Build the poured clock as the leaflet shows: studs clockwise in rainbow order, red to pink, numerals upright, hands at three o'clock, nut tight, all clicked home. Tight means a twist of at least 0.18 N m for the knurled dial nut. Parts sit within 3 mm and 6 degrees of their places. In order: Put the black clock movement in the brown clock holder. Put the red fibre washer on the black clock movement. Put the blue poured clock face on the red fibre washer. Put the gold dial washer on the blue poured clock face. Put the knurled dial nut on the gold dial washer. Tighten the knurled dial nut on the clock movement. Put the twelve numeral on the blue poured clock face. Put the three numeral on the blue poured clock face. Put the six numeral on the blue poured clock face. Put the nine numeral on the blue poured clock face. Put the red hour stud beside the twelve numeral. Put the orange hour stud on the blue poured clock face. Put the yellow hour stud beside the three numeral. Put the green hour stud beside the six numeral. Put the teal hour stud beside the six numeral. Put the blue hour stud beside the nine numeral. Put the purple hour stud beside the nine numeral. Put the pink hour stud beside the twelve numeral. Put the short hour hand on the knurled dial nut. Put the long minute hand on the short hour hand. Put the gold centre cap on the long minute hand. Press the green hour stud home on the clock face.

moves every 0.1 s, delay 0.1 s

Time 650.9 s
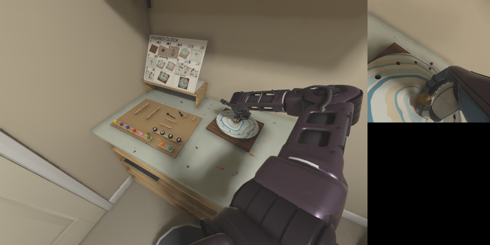C544 R575614376500600500580500561022t513521604i520554606m506557605r492534555l482533550e585540306 E466544

Rl501500498
Rt500509498m500495499l501500498
Rr500500498l501501498
Rm500495498r500500498
Rr500500498l500500498
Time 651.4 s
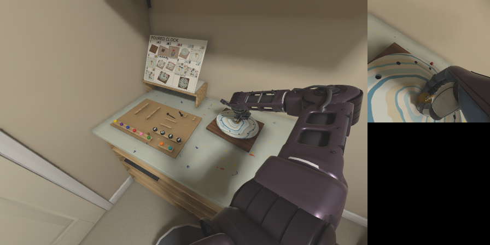C544 R575614376500600500580500561018t513524604i520553605m505555605r492534551l482533546e585540306 E466544

Rt500510497r500500498l500500498
Rt500508498i499496499m500496499
Rt500503500i500499500m500499500r500501500l500501500
Rt500499500i500501500m500501500r500500501l500500501
Rt500497500i500503500m500503500
Rt500495500i500505500m500505500
Rt500494500i500507500m500505500r500500502l500500501
Rt500496500i500505500m500503500
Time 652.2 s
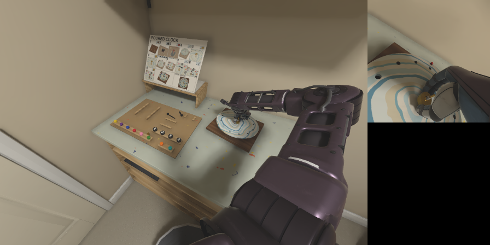C544 R575614376500600500580500561028t513519605i520559606m505560605r492534551l482534546e585540307 E466544

Rt500499500l500500501
Rr500500502l500500501
Rl500500501
Rr500500502l500500501
Rr500500502l501499503
hold
Rl500500501
R500499499
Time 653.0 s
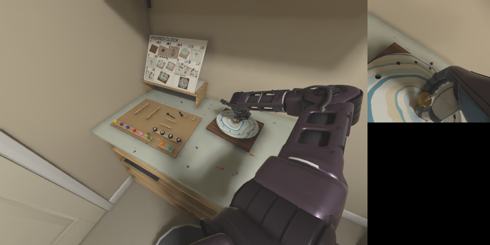C544 R575614376500600500580500561031t513518605i520561606m505561605r492534556l482533550e585540307 E466544

R501499498
hold
R500500498l501500501
hold
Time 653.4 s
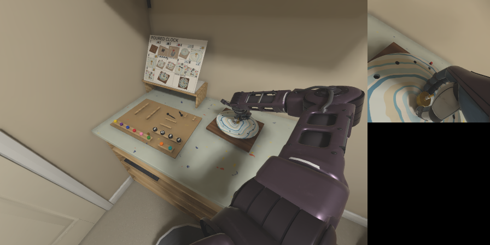C544 R575613375500600500580500561031t513518605i520561606m505561605r492534556l482533550e585540306 E466544

Rt500505500i500494500m500495500
hold
Rt500505500i500494500m500495500
Rt500505500i500494500m500495500
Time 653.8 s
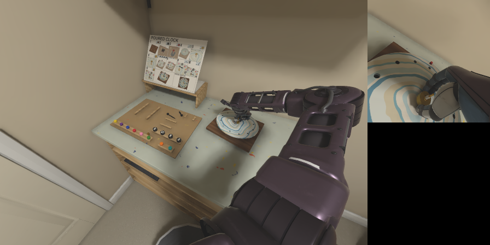C544 R575614375500600500580500561021t513522605i520556606m505556605r492534556l483533550e585540306 E466544

Rt499500500i500494500m500495500
Ri500499500m500497500
Rt500507498i499496498m500498499r500500499l500500499
Rt501514497i499494498m500497498r500500498l500500498
Rt501518495i499492497m500494497r500500497
Rt501516495l500500498
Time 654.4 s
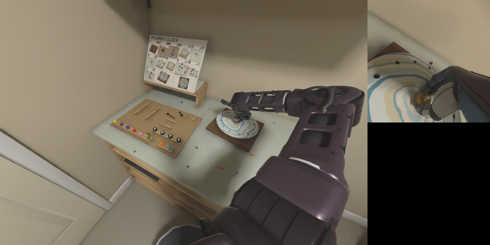C544 R575614375500600500580500561019t513523605i520554606m505555605r492534554l482533549e585540306 E466544

Rt501516495i499491497m500493497r500500498l500500498
Rr500500498
Rr500500498l500500498
hold
Rr500500498l500500498
Rt501519494i498489497m499491497r500500498
Rt503528489i497485495m499487495l500501498
Rt503530487i497484494m499486494r500501498
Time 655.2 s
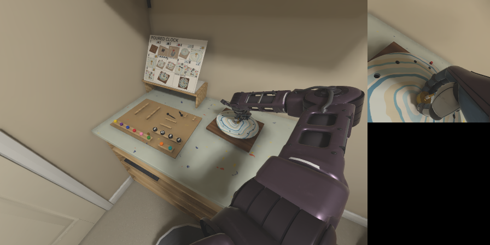C544 R575614375500600500580500560017t513524604i521553605m505554605r492533549l482534544e585540306 E466544

Rt503531486i497484494m499485493
Ri497484494l500501499
R500499499500503500500r499501499
R500499499500507500500
R500499499500510500500
